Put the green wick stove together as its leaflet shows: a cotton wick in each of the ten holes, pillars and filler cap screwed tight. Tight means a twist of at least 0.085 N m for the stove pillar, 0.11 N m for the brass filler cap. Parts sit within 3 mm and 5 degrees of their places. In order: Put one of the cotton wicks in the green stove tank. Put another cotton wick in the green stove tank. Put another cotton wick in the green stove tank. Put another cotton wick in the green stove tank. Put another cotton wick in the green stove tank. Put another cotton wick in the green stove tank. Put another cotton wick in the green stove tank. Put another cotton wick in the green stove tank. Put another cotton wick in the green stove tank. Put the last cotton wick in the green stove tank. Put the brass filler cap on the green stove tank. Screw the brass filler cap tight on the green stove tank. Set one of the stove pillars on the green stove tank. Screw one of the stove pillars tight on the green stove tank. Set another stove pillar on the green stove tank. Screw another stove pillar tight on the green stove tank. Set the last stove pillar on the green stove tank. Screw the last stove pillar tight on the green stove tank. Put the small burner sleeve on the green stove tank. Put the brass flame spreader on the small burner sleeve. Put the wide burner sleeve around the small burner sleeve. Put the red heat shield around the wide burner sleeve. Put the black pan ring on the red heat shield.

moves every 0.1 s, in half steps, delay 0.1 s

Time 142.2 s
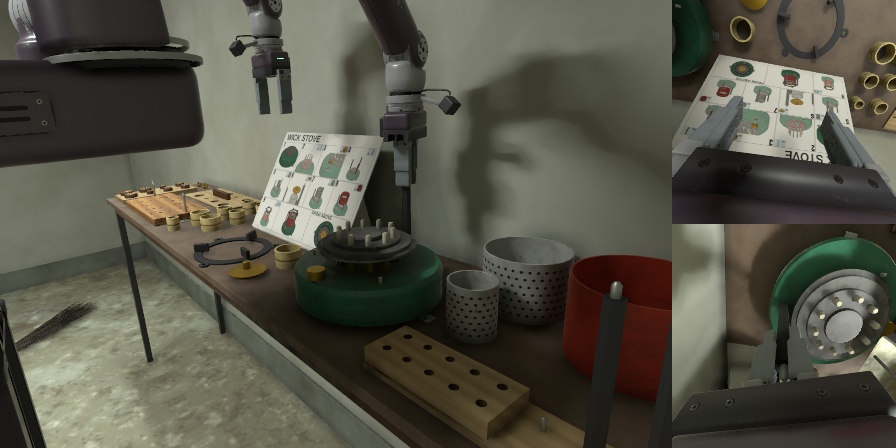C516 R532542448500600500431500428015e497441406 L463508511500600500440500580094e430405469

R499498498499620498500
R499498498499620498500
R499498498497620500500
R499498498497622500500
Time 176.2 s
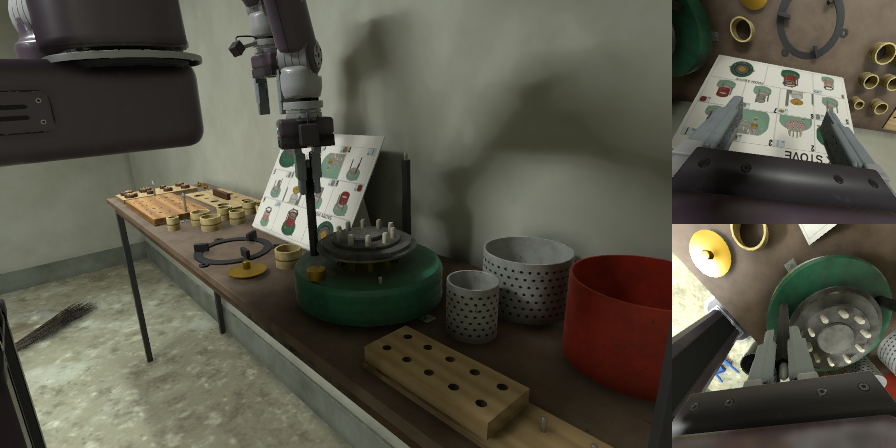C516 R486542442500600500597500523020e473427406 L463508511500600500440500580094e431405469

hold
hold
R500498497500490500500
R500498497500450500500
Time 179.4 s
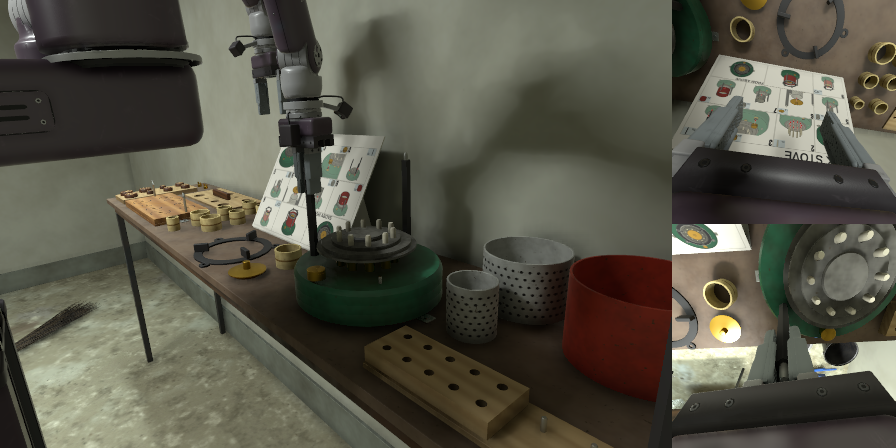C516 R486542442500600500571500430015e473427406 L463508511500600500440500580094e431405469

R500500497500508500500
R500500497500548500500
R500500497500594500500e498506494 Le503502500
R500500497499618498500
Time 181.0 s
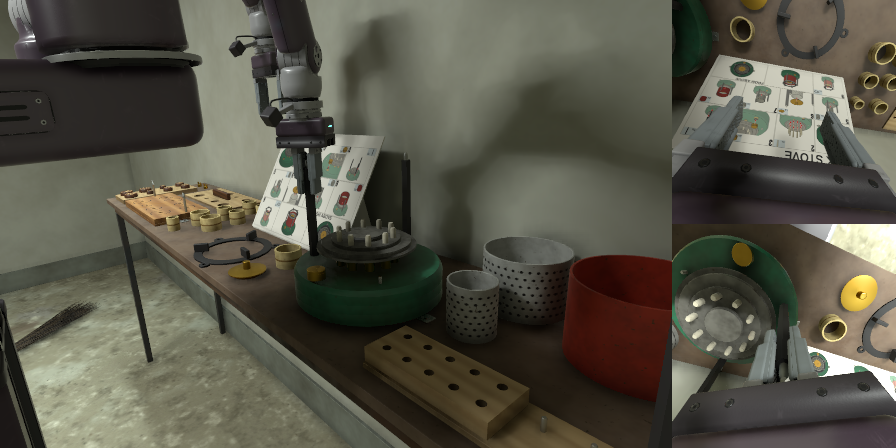C516 R486542442500600500418500557015e473427405 L463508511500600500440500580094e431405469

R499500496498622501500
R499500496498620501500
R499500496500622500500
R499500496500620500500
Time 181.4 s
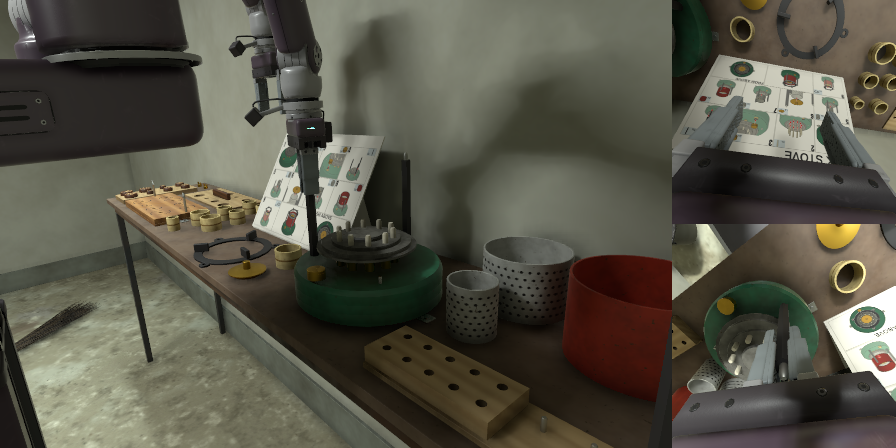C516 R486542442500600500480500598015e473427405 L463508511500600500440500580094e431405469

R499500496498622501500
R499500496500622500500
R499500496500622500500
R500500497500622500500
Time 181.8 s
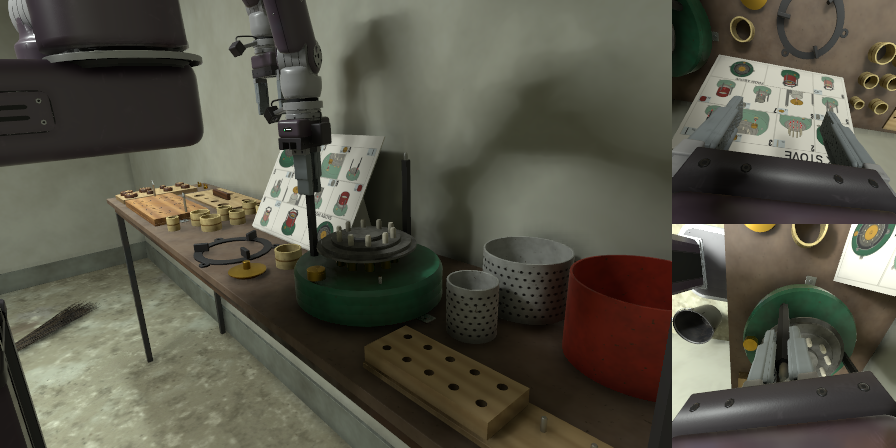C516 R486542442500600500563500578015e473427406 L463508511500600500440500580094e431405469

R499500496500614500500
R499500496500572500500
R500500497500530500500
hold
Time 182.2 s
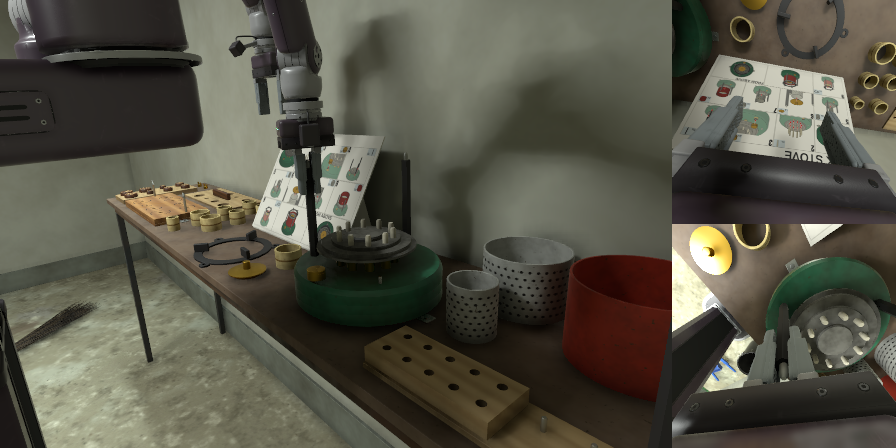C516 R486542442500600500597500525016e473427406 L463508511500600500440500580094e431405469

hold
R499500498500502500511
hold
hold
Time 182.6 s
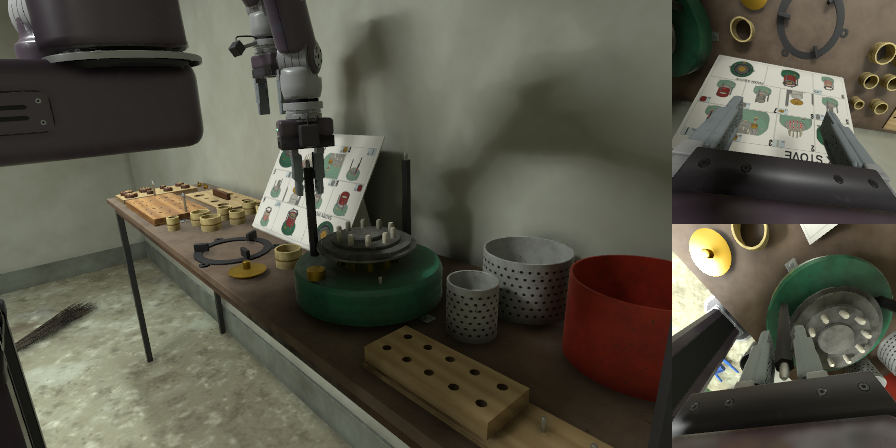C516 R486543442500600500597500524026e473427406 L463508511500600500440500580094e431405469

R500496497
R500492497
R500466497
R500434497500498500500
R504408489500492500500
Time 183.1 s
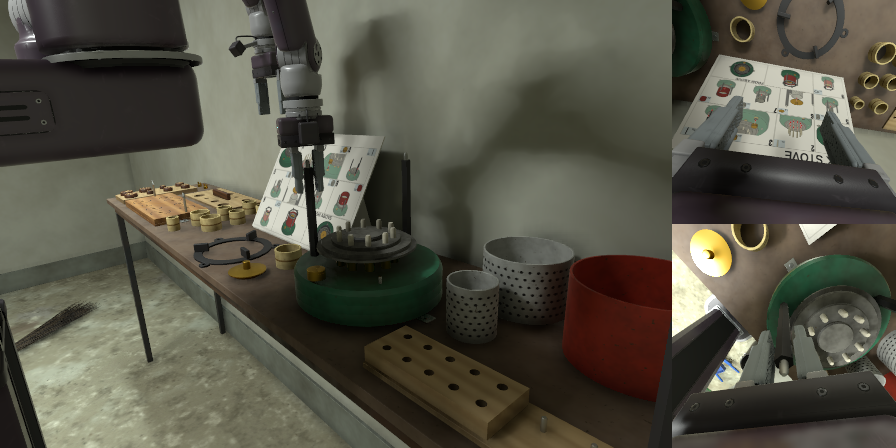C516 R486538442500600500597500524026e472422403 L463508511500600500440500580094e431405469

R512400477498486501500
R531424449498480501500e502452439 Le500502503
R549460420498476501500
R559492404500476500500
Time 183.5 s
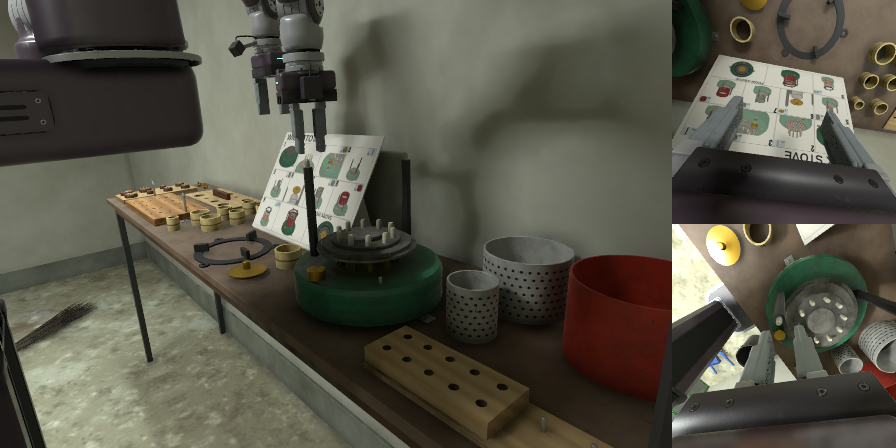C516 R490521435500600501594500534026e472411391 L463508511500600500440500580094e431405469

R562506399499478498500
R564512398497480500500
R562514399497480500500
R562514399499478498500
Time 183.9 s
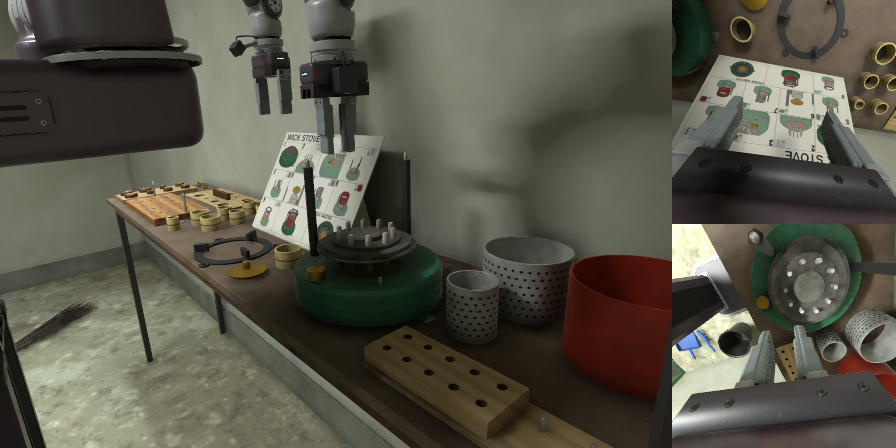C516 R502522418500600501589500546026e477409383 L463508511500600500440500580094e431406469

R561514400499480498500
R564514398499480498500
R564514398499480498500
R562514399499478498500
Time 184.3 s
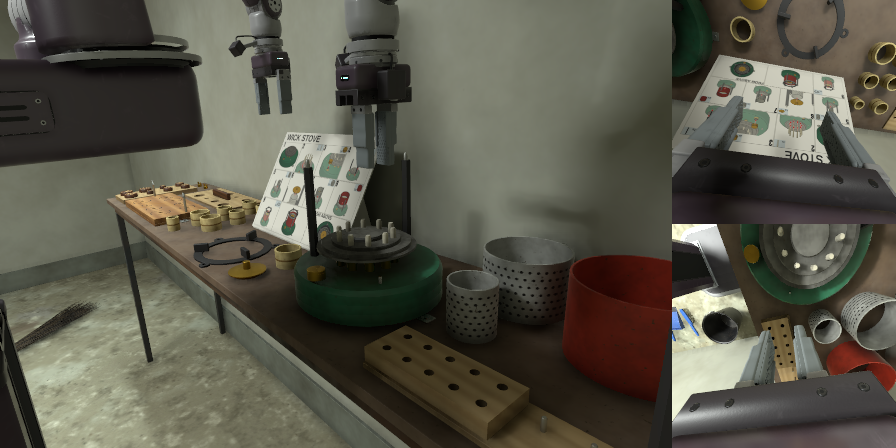C516 R515525397499600501581500559026e484410374 L463508511500600500440500580094e431405469

R562514399496478498503
R562514399496480498500
R562514402499480498500
R562514399499480498500
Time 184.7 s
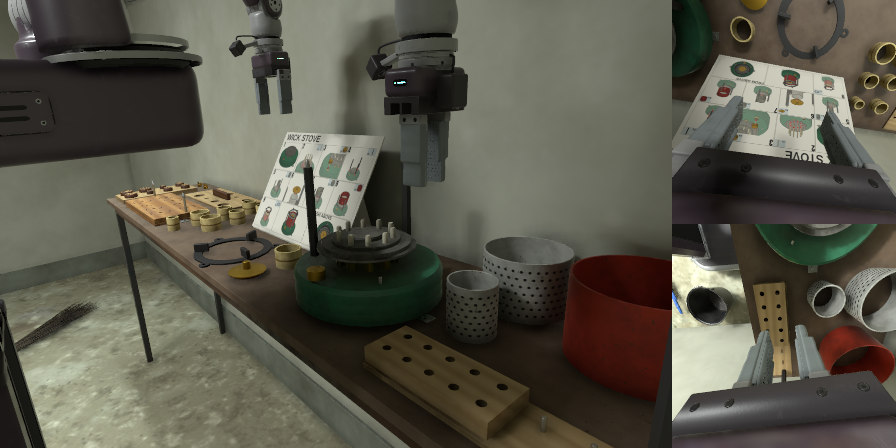C516 R530529374499600501570500571029e496413362 L463508511500600500440500580094e431405469

R562514399497480497500
R562514399497480497500
R564514400499480498500
R562514402497480500500
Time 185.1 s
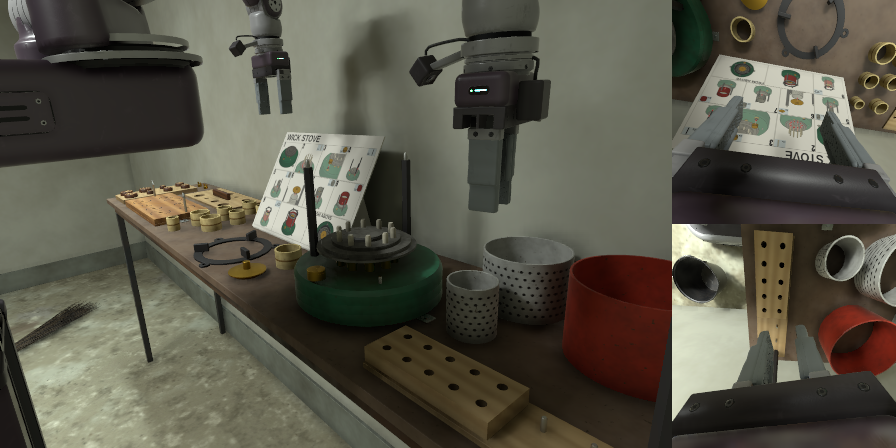C516 R541531356500600501561499579029e502417353 L463508511500600500440500580094e431405469

R564514400497478500500
R562514402497478497500
R559514401497480497500
R551512413499484498500
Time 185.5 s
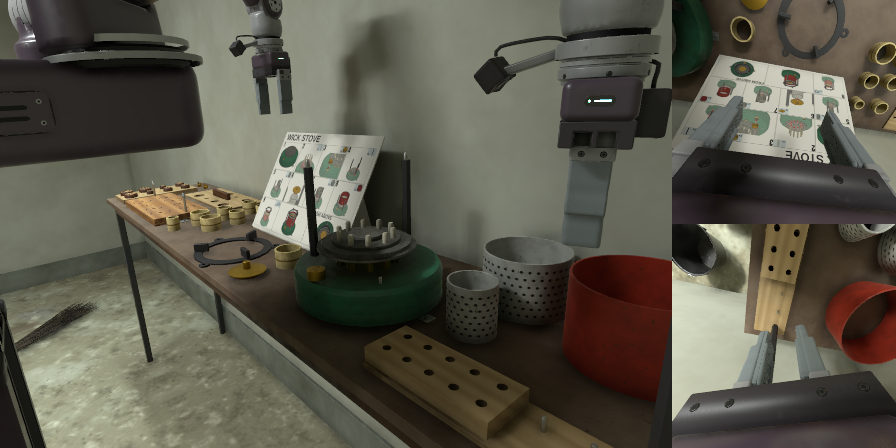C516 R554535336499600501548500588029e510424342 L463508511500600500440500580094e431405469

R540508432499486498500
R526506456499490498500
R514502476
R504500489
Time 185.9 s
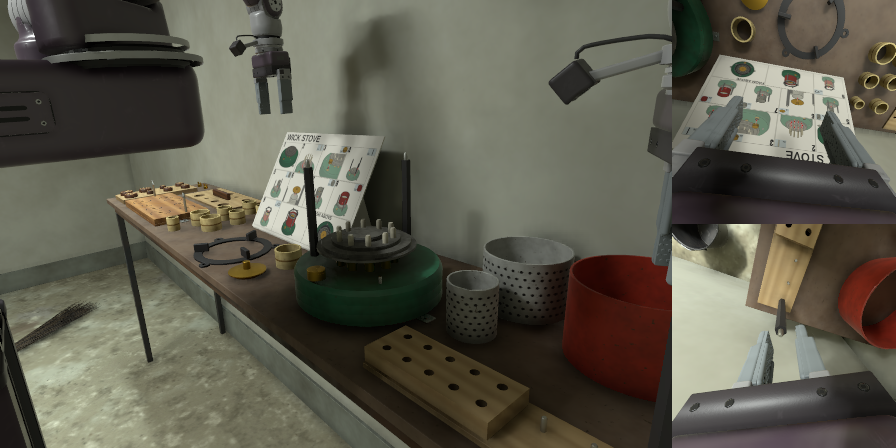C516 R563537321499600501539499592029e515431334 L463508511500600500440500580094e431405469

R500498497499498498500
hold
hold
R497498500
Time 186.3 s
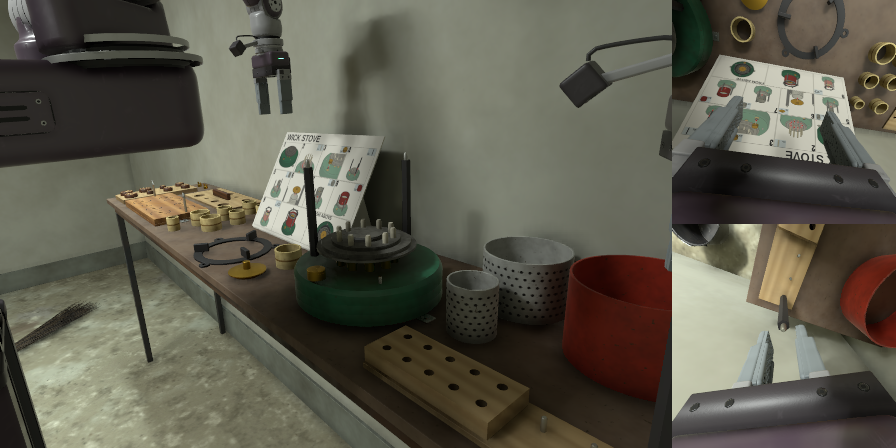C516 R564537320500600500538500592029e515432333 L463508511500600500440500580094e431405469

hold
R496498501
hold
R496496501
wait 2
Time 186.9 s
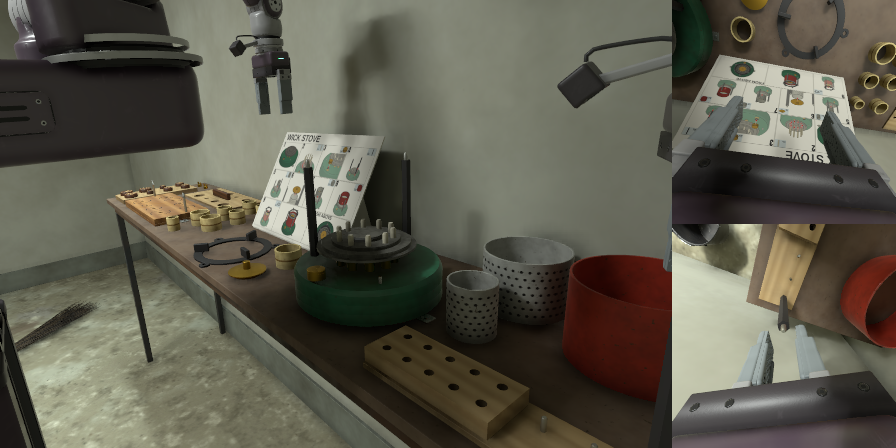C516 R564537320500600500538500592029e515432333 L463508511500600500440500580094e431405469

hold
R497522500500504500500
R497546500499508498500
R497564500
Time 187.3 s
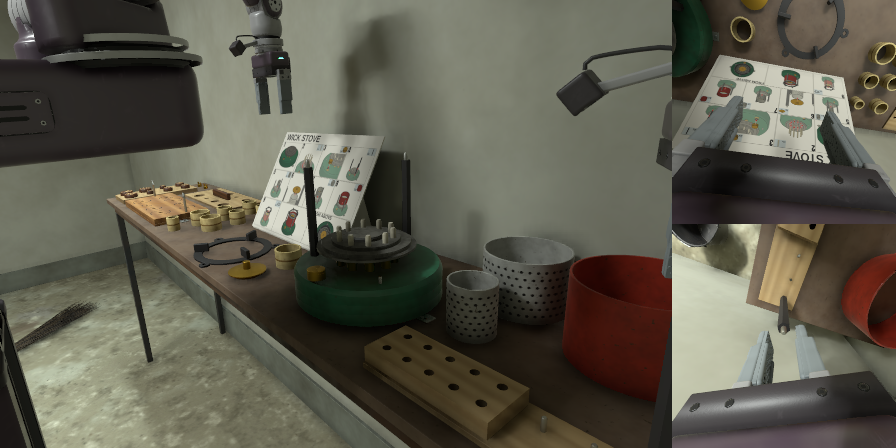C516 R564540320500600500540500592029e516433333 L463508511500600500440500580094e431405469

R497570500
R497564500500500500500
R496550501
R496526501
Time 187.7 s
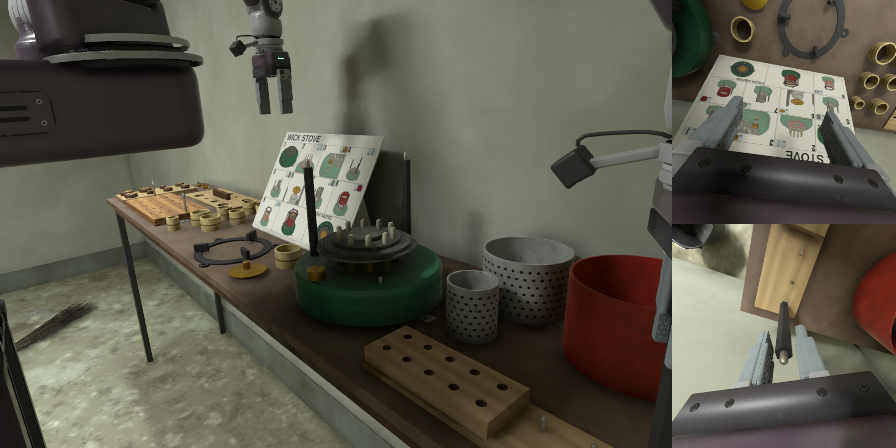C516 R564555320499600500542500591029e520445332 L463508511500600500440500580094e431405469

R497506500499500498471
R497498500
hold
hold
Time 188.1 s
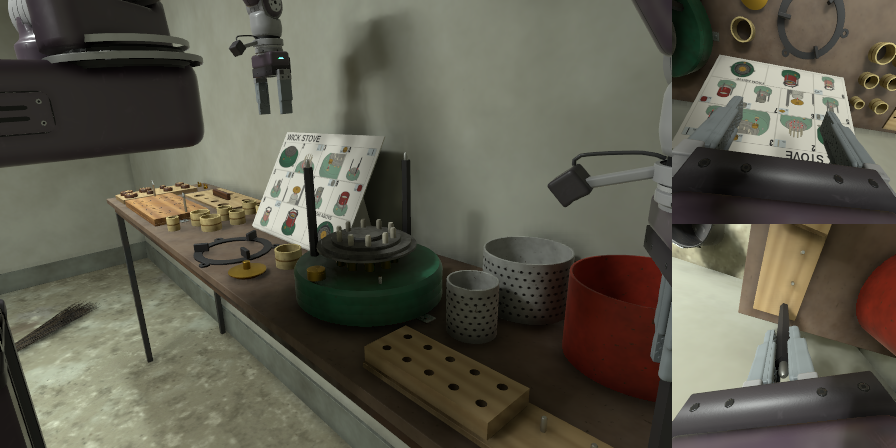C516 R564556320500600500542500591015e520446332 L463508511500600500440500580094e431405469

R497492500
R498468501
R498438501
R495412504
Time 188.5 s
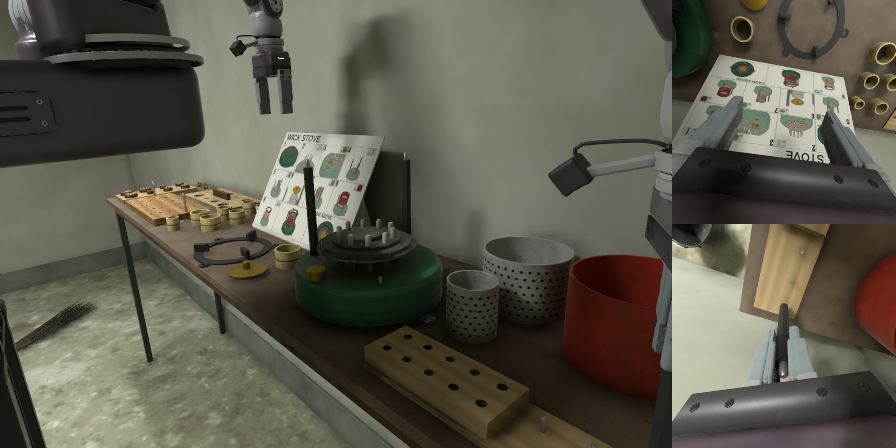C516 R564551320500600499542501591015e519441333 L464508511500600500440500580094e431405469

R490404510500496500500
R476426537501480502500
R460456565501460502500
R448478582501448502500
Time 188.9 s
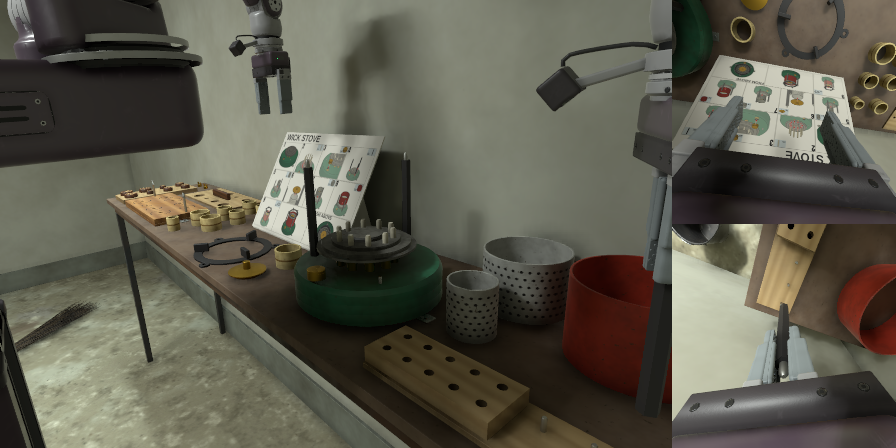C516 R560536327500600499528500596015e513428338 L463508511500600500440500580094e431405469

R446486589501446502500
R443488592501446502500
R443488592501444502500
R443490592501444502500e464480552 Le500500500
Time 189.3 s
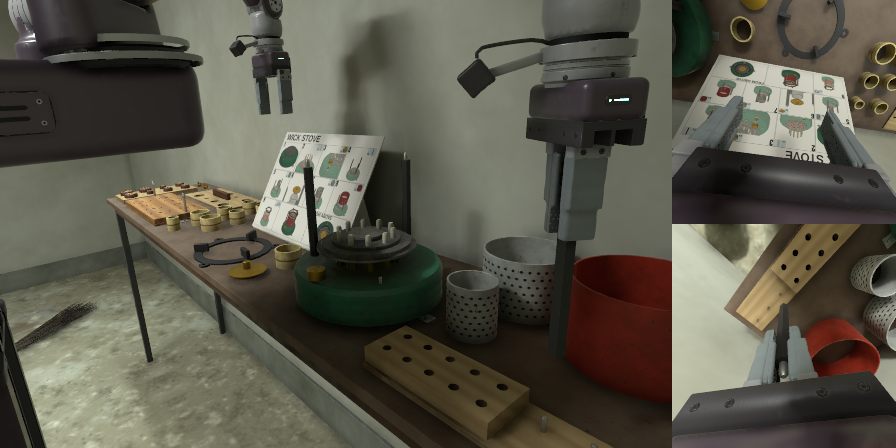C516 R549534346500600499489501599015e507421348 L463508511500600500440500580094e431405469

R443490592501444502500
R444490591503446500500
R443490592503444500500
R443490592501444502500
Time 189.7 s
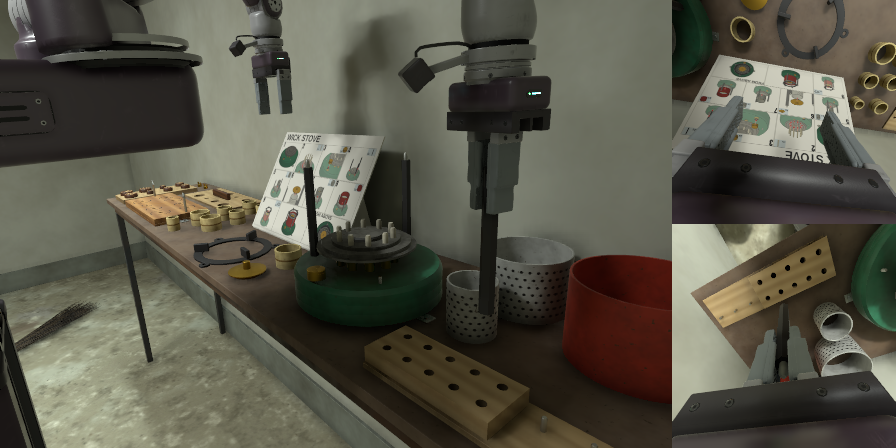C516 R539532363501600499456501590015e501418356 L463508511500600500440500580094e431405469

R444490591501444502500
R444490591501446502500
R444490591503446500500
R443490592501444502500
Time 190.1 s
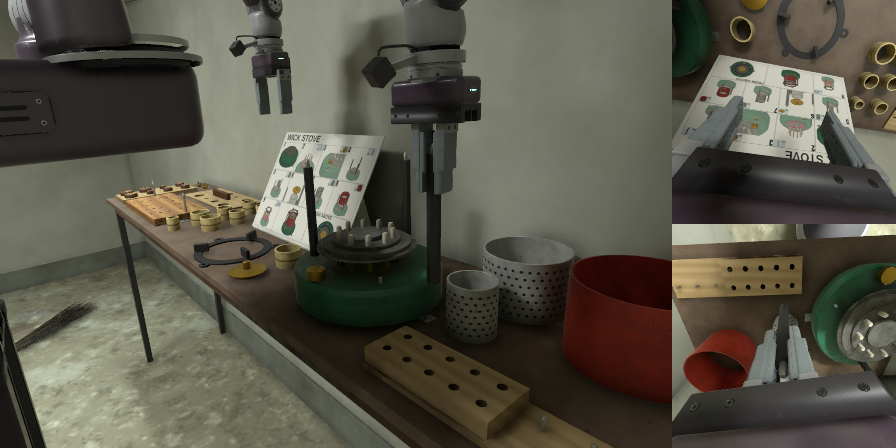C516 R528531382500600499425501566015e495415367 L463508511500600500440500580094e431405469

R444490591501444502500
R448490585501448502500
R455492575503456500500
R468494553503468500500
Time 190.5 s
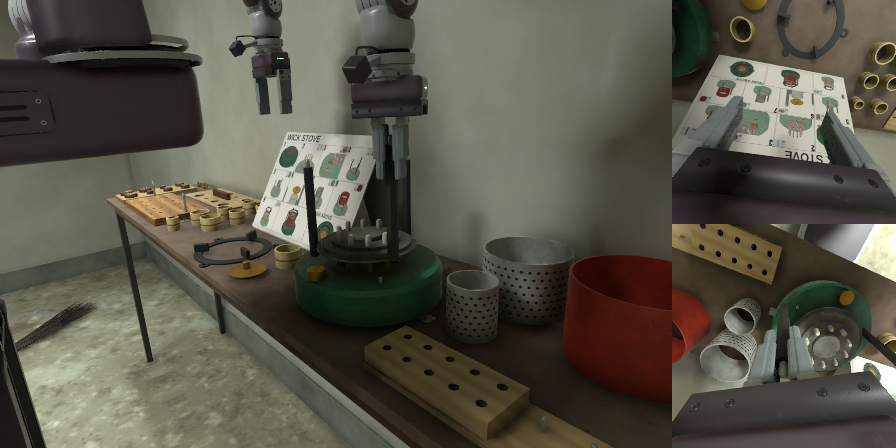C516 R516529403501600499405501530015e487413379 L463508511500600500440500580094e431405469

R481494531501480502500
R492496512501490502500
hold
hold
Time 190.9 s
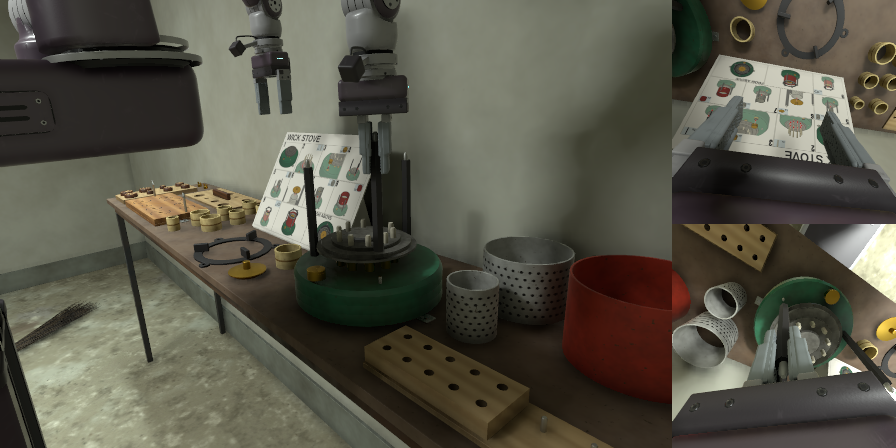C516 R514529407500600500402500521015e485413381 L463508511500600500440500580094e431405469

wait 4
R500498497
hold
hold
hold
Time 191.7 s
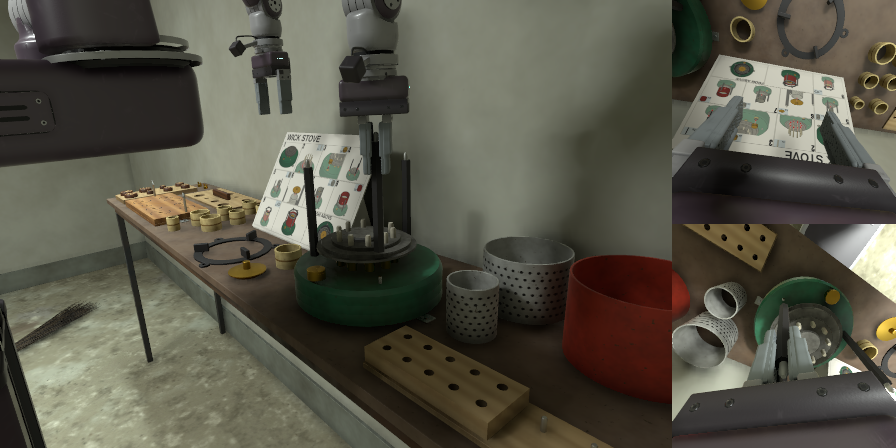C516 R514529407500600500402500521015e486413381 L463508511500600500440500580094e431405469

R498518494
R498536491
R499542493
R499536493
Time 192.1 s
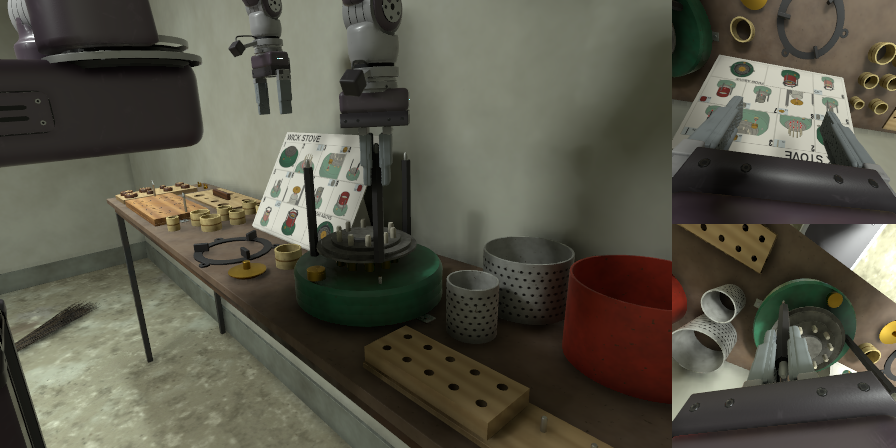C516 R514534406500600499402500521015e487416382 L463508511500600500440500580094e431405469

R499528496
R497520497
R497518497
R497516497
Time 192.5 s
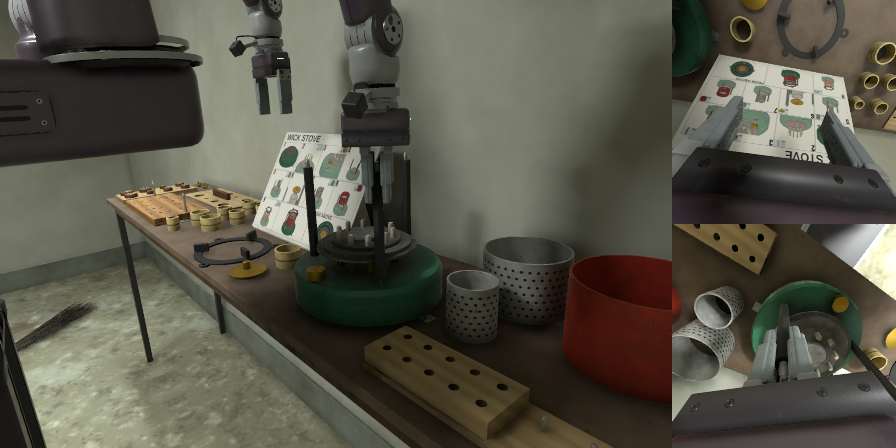C516 R514540405500600500402500521015e490420384 L463508511500600500440500580094e431405469

R500508497
R500502497500508500500
R500502497500544500500
R500502497500584500500
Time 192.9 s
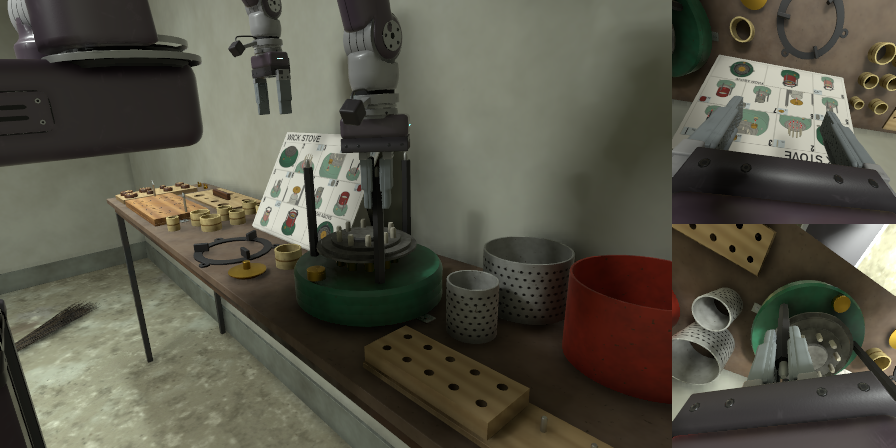C516 R514541406500600500404500527015e491422385 L463508511500600500440500580094e431405469

R500502497500606500500
R499502496500612500500
R499502496500612500500
R500502497499612498500
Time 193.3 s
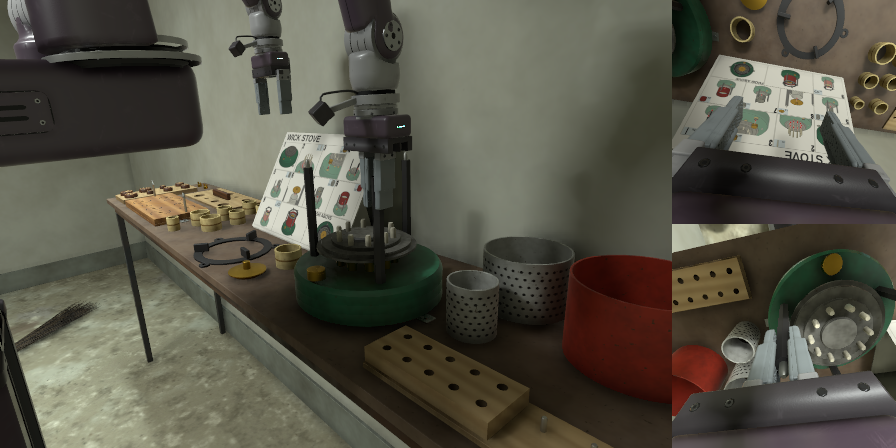C516 R514541406500600500447500585015e491422385 L463508511500600500440500580094e431406469

R500502497499612498500
R500502497499612498500
R500502497499610498500
R500502497499612498500
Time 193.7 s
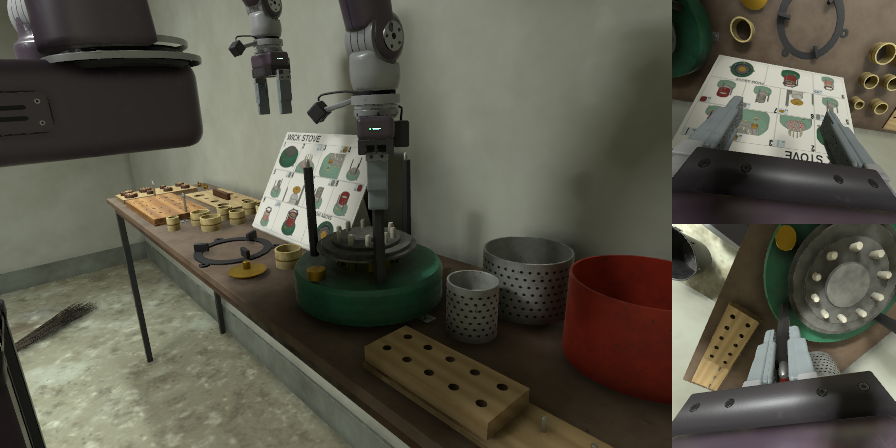C516 R514541405500600500523500597015e491422385 L463508511500600500440500580094e431405469

R499502498499612498500
R499502498499612498500
R500502497499610498500
R499502498497610500500e497508500 Le498500501
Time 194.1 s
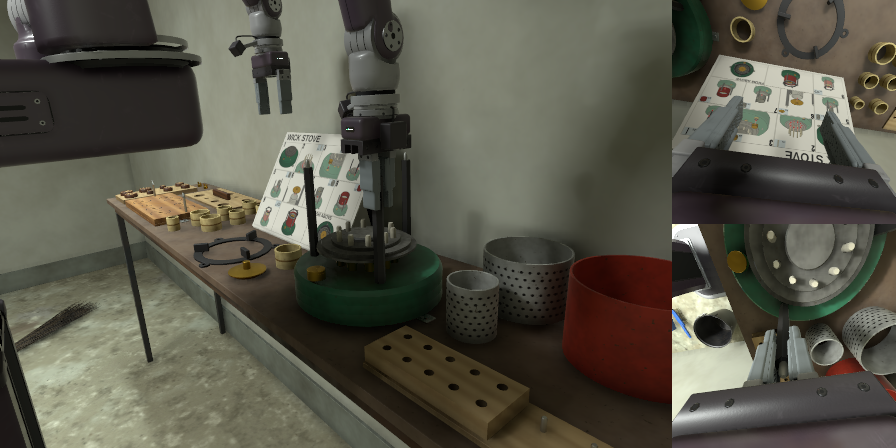C516 R514541405500600501590500543015e491422385 L463508511500600500440500580094e431406469

R500504500497610500500
R502504499497604500500
R502502499497568500500
hold
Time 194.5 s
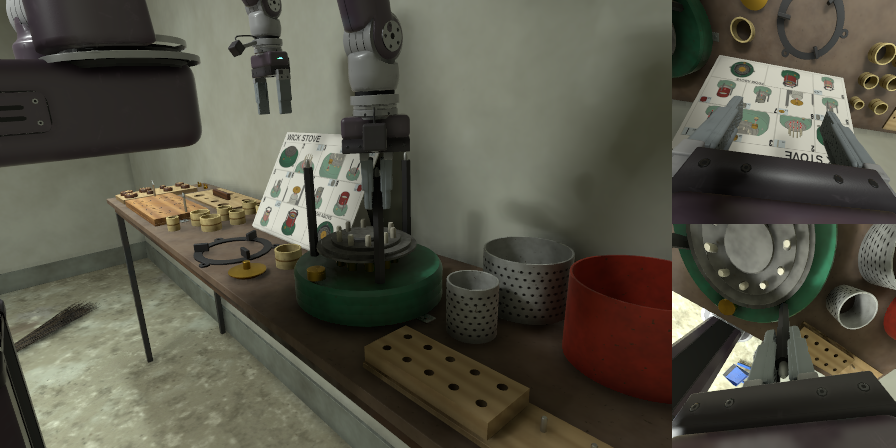C516 R514541405500600500598500480015e491422384 L463508511500600500440500580094e431406469

hold
R502502499500502500500
hold
hold
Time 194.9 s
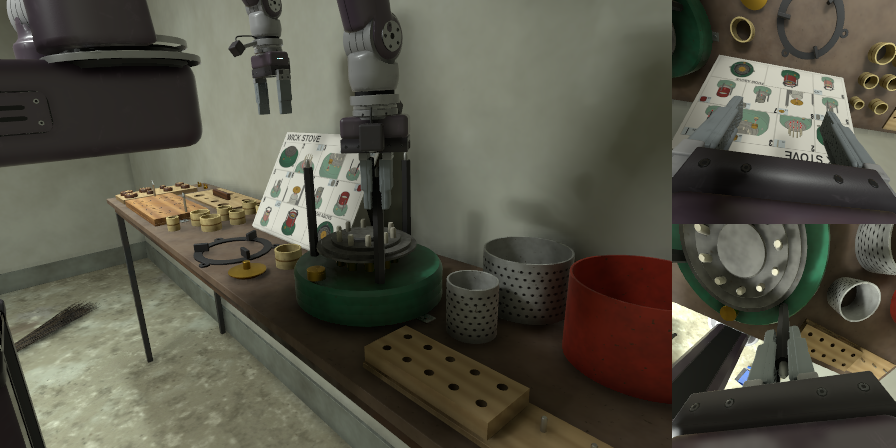C516 R514541405500600500597500475015e491422384 L463508511500600500440500580094e431406469

R502504499498500501510
R502504499500500500508
R499502498500492500500
R498498497500450500500
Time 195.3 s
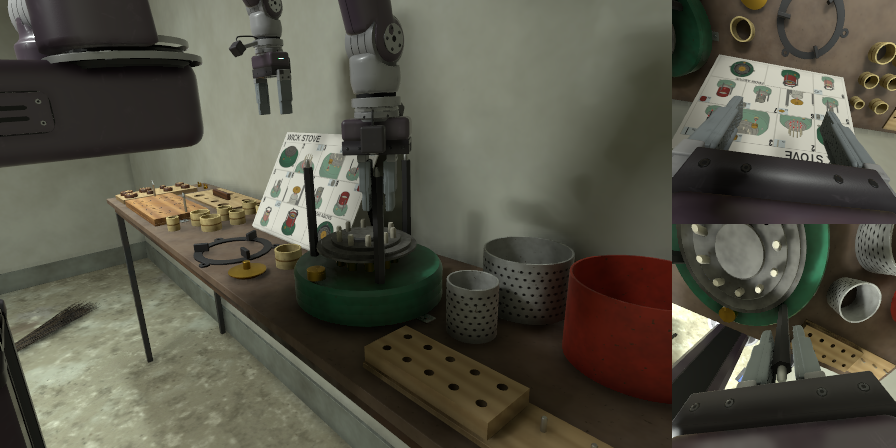C516 R515542406500600500597500475023e491423385 L463508511500600500440500580094e431406469

R496496495500404500500
R496498495500382500500
R499498498500376500500
R500498500500376500500
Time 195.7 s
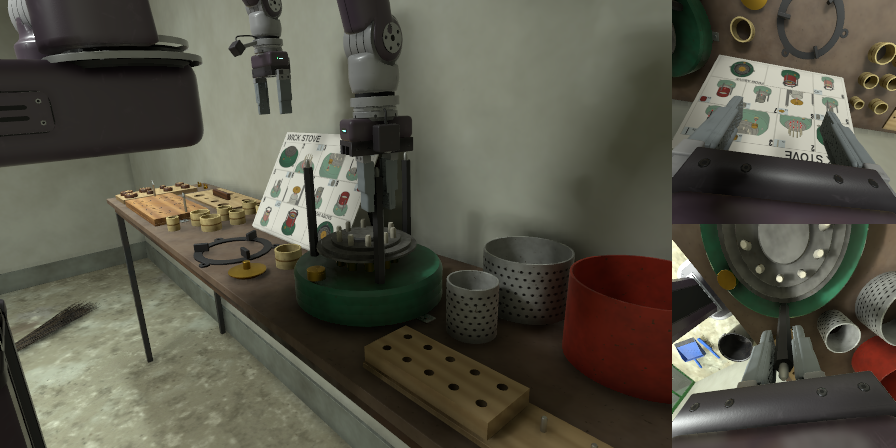C516 R514542405500600500591500541023e491422385 L463508511500600500440500580094e431405469

R499498498501376502500
R499500498501376502500
R499500498500378500500
R499498498500376500500
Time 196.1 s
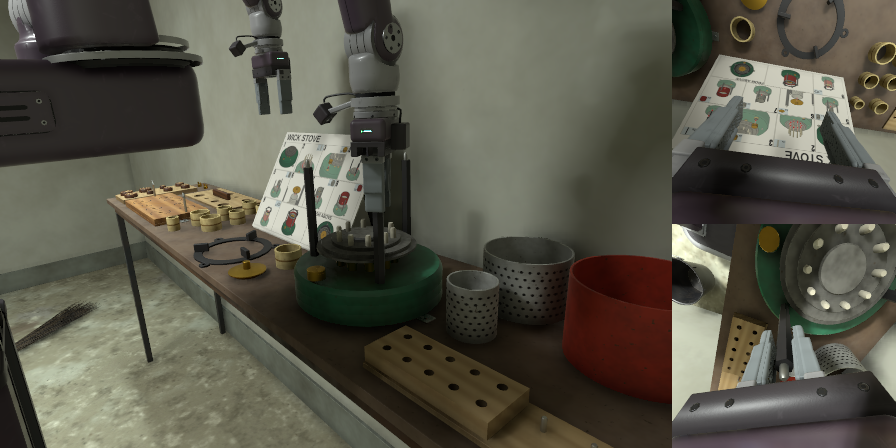C516 R514542405500600500525500597023e491422385 L463508511500600500440500580094e431405469

R497498497500374500500
R499498498500374500500
R499500498500376500500
R499500498500376500500
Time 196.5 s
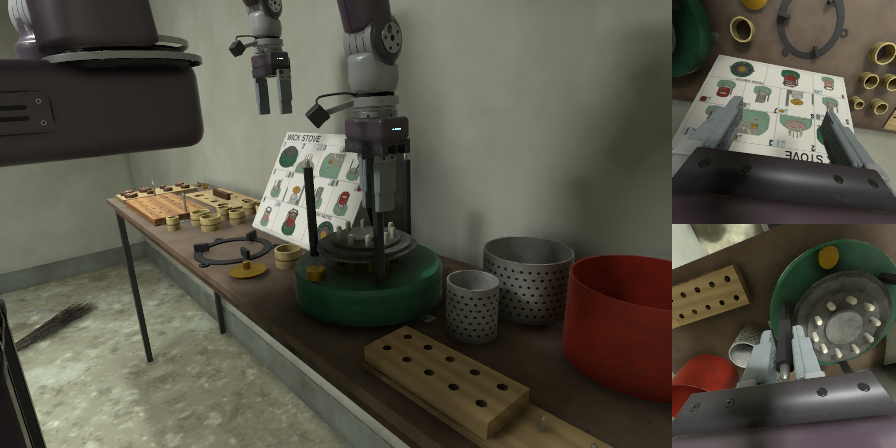C516 R514542405500600500440500580023e491422385 L463508511500600500440500580094e431405469

R500498497500376500500e497504497 Le500502503
R500498497500374500500
R499498498500376500500
R499498498500378500500
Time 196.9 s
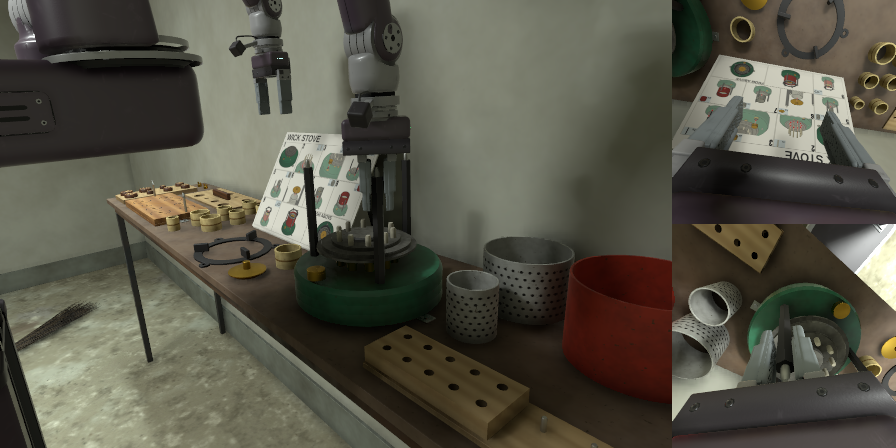C516 R514542405500600500400500503023e491422385 L463508511500600500440500580094e431405469

R499498498500376500500
R499500498500376500500
R499500498500378500500
R499498498500376500500
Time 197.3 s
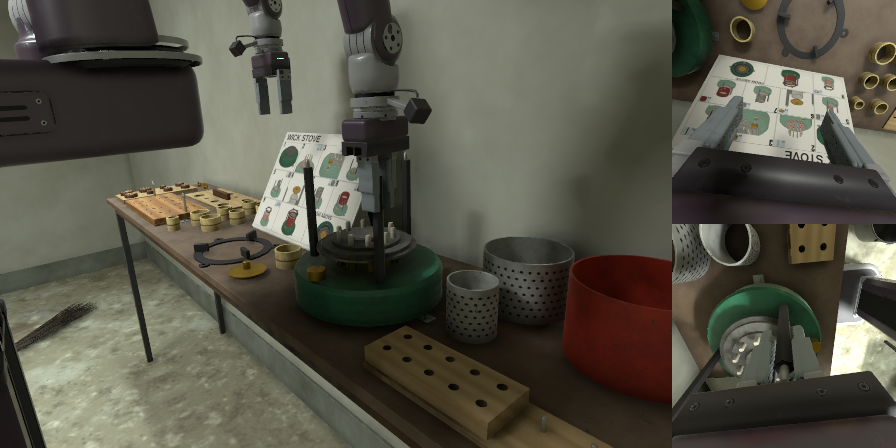C516 R514542405500600500435500424023e491422385 L463508511500600500440500580094e431405469

R497498497500380500500
R497498497500398500500
R499498498501420502500
R502498499501448502500
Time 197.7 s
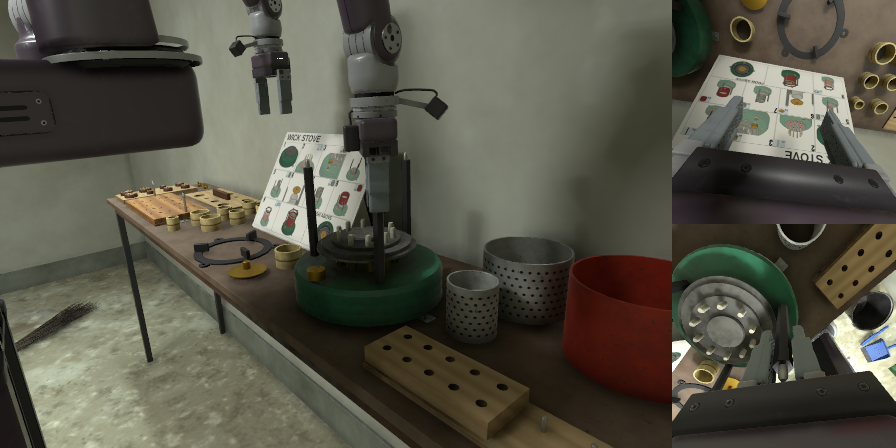C516 R514542405500600500515500401023e491422385 L463508511500600500440500580094e431405469

R500498497500470500477
R499498498500486500500
hold
hold
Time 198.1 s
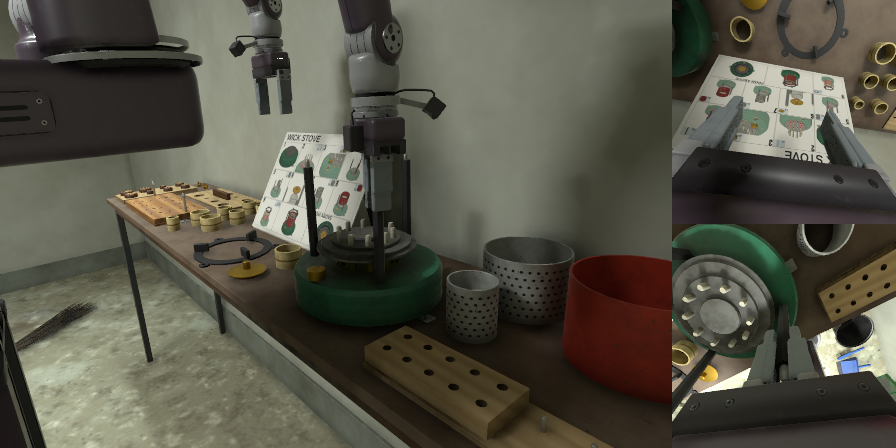C516 R514542406500600500530500404015e491422385 L463508511500600500440500580094e431405469

R499500496500508500500
R497500497500548500500
R499500496500594500500
R499500496500618500500e496504498 Le500502503
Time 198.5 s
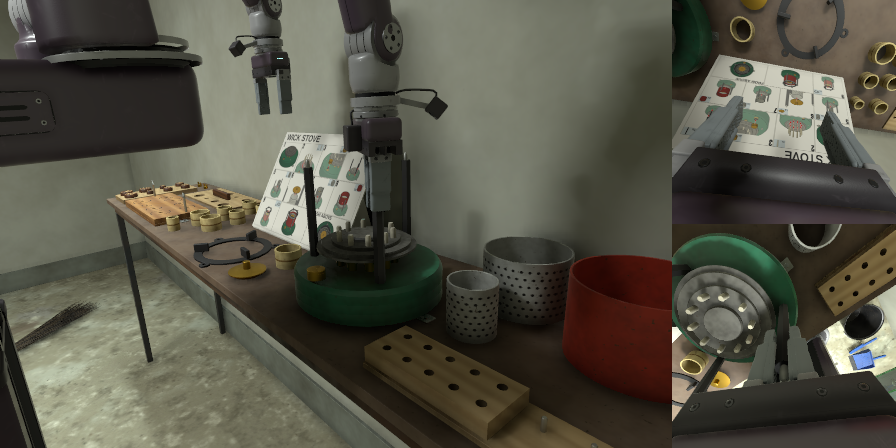C516 R514542405500600500507500400015e491422385 L463508511500600500440500580094e431405469

R497500497499622498500
R497500497499620498500
R500500497499620498500
R500500497497622500500
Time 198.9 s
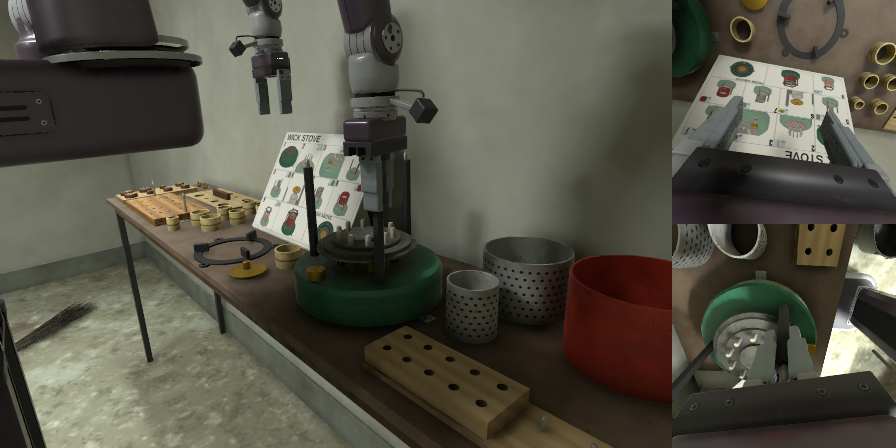C516 R514542405500600501428500431015e491422385 L463508511500600500440500580094e431405469

R499500498498620501500
R500500497498620501500
R500500497498620501500
R500500497498622501500
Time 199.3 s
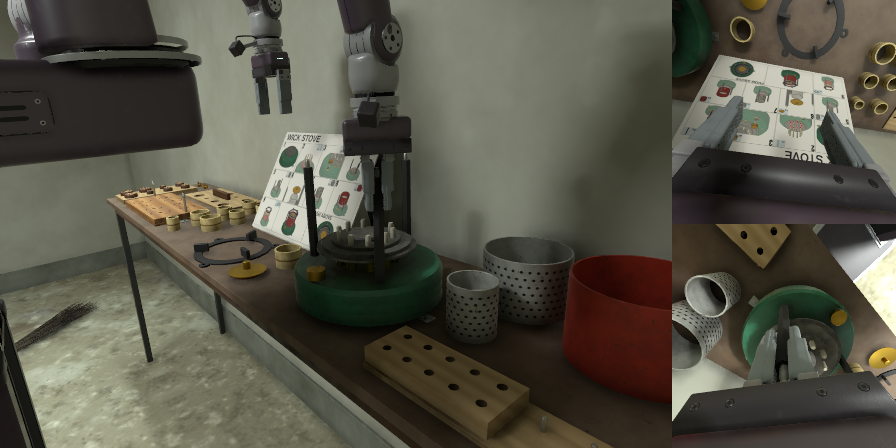C516 R514542405500600501401500511015e491422385 L463508511500600500440500580094e431405469

R500500497498622501500
R500500497498620501500
R500500497498622501500
R500500497498622501500e496504498 Le498500501
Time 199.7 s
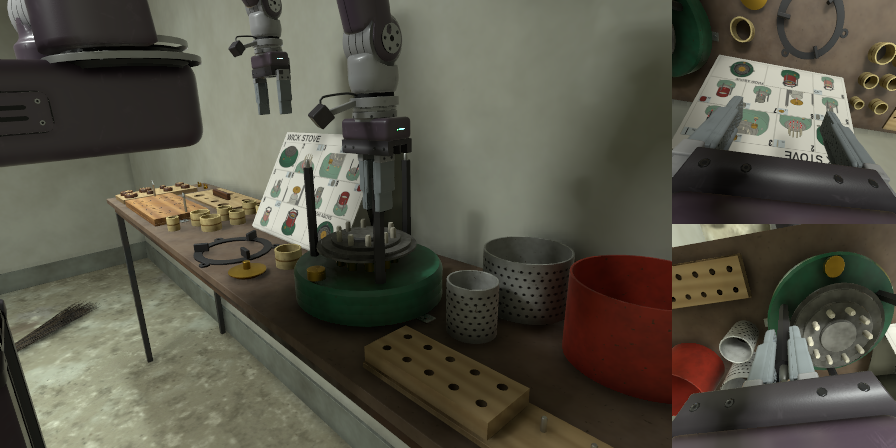C516 R514542405500600500444500583015e491422385 L463508511500600500440500580094e431406469

R500500497500622500500
R500500497500622500500
R500500497500622500500
R500500497500620500500
